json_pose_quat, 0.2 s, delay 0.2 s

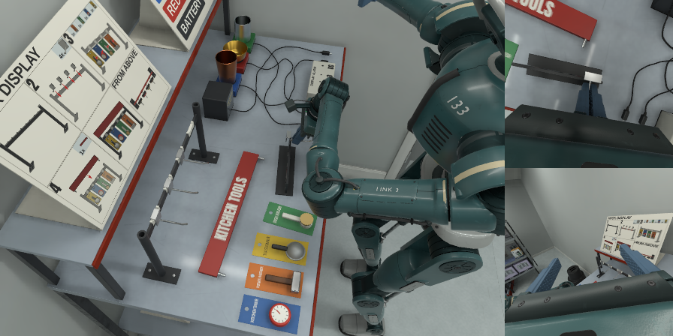R 368 -78 570, 64 76 -7, 77 -64 0, 110. L 401 -116 80, 35 1 -94, 4 -100 0, 3. Base. Camera 419 626 954, 9 -57 -81, -99 -16 0
{"right": {"position": [0.368, -0.078, 0.570], "rotation": [0.289, -0.663, -0.307, -0.618], "gripper": 0.110}, "left": {"position": [0.401, -0.116, 0.080], "rotation": [0.003, -0.984, -0.021, -0.177], "gripper": 0.003}, "base": [0.000, 0.000, 0.000]}

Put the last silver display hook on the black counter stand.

{"left": {"position": [0.470, -0.088, 0.126], "rotation": [0.005, -0.985, -0.008, -0.171], "gripper": 0.000}}
